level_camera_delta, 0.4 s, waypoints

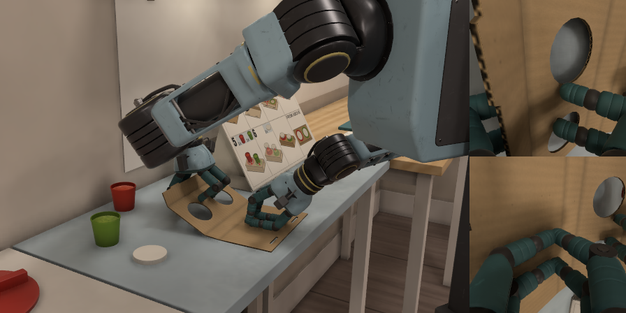R 49 436 996, -64 70 31, -64 -71 30, 0, tips 19 2 128, 19 10 132, -19 10 132, -19 2 126. L -66 429 1052, 20 98 -10, 87 -22 -44, 14, tips 19 17 107, 19 -13 104, -19 -13 104, -19 13 103. Base. Camera 1307, 0 29 96, 100 0 0

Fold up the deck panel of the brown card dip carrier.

R499504501501500501500t500520486i500458468m500458468r500527477 L510484495497500493486t500493495i500509494m500509494r500491495 B500500500
